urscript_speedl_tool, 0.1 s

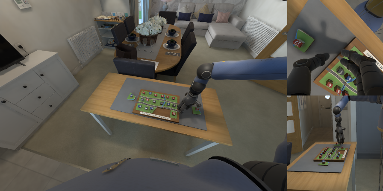R 332 679 415, -1 100 -3, -91 -2 -41, 34, tips 0 -29 177, 15 27 178, -15 27 178. Base. Camera 767, 0 77 64, 100 0 0

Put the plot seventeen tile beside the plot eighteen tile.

speedl(in_tool([0.004, -0.079, -0.004, 0.05, -0.03, 1.36]), a=5)
rq_move(199)
set_thumb([0.000, 0.000, 0.000])
set_index([0.000, 0.000, 0.000])
set_middle([0.000, 0.000, 0.000])
set_base([0.000, 0.000, 0.00])
